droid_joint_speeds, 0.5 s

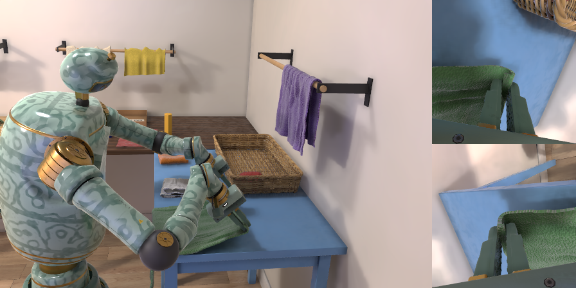R joints 67 36 -62 115 63 -107 8, 586 -151 78, 64 1 -77, -77 1 -64, 8. L joints 69 27 -65 111 63 -113 14, 583 98 76, 64 -1 -77, 77 0 64, 8. Torso joints 237. Base. Camera 308 -1225 715, 16 93 -33, 99 -15 4

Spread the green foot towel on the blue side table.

[0.00, 0.00, 0.00, 0.00, 0.00, 0.01, 0.00, 0.95, 0.00, 0.00, 0.00, 0.00, 0.00, 0.00, 0.00, 0.94, 0.000, 0.063, 0.000, 0.001]
